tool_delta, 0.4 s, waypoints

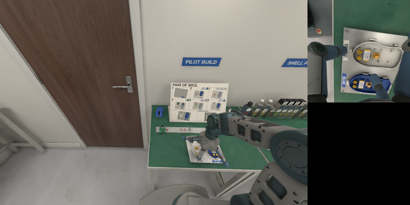R 279 649 333, 0 100 0, 63 0 78, 76, tips 0 -45 157, 124 0 138, 0 50 158, -124 0 138. Base. Camera 707, 0 64 76, 100 0 0

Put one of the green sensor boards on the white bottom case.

R500500500500500500463t500520500i500500500m500480500r500500500 B500500500
